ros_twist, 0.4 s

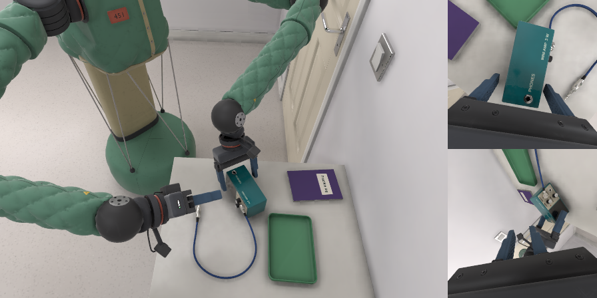R 862 -239 182, 25 91 -34, -55 -16 -82, 30. L 814 -96 46, 36 -10 -93, -27 -96 -1, 92. Camera 1129 -456 808, -44 42 -79, 67 74 1

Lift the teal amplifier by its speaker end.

right_twist: {linear: {x: -0.001, y: 0.000, z: 0.001}, angular: {x: 0.00, y: 0.00, z: 0.00}}
right_gripper: {position: 0.030}
left_twist: {linear: {x: 0.018, y: -0.006, z: -0.044}, angular: {x: -0.01, y: 0.00, z: 0.01}}
left_gripper: {position: 0.092}
